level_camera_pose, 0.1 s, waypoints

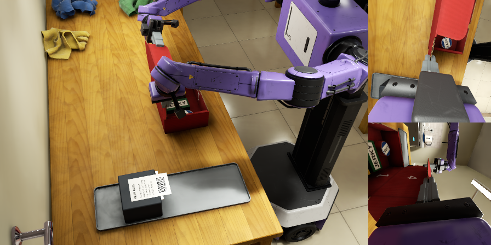R -87 814 1135, 25 -1 -97, 24 -97 7, 2. L -58 836 873, -9 90 43, 97 -2 25, 2. Base. Camera 1028, 0 73 69, 100 0 0
R478703534525499403524403507002 L485709468491590543597498525002 B500500500

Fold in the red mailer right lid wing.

R476708533524501403569430517000 L485709468491590543597498525000
